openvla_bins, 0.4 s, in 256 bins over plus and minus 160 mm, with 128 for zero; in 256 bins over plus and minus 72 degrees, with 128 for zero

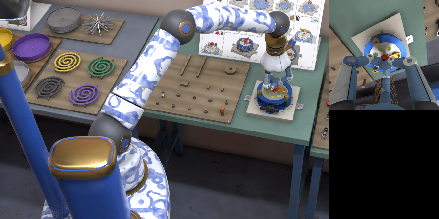R 356 -79 1778, 11 69 72, 29 67 -68, 1, tips 0 -14 132, 0 -3 123, -2 8 129. Base. Camera 1317, -10 -69 -71

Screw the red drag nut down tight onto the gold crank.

128 128 128 123 98 97 58 128 115 132 141 135 132 113 136 134 128 128 128
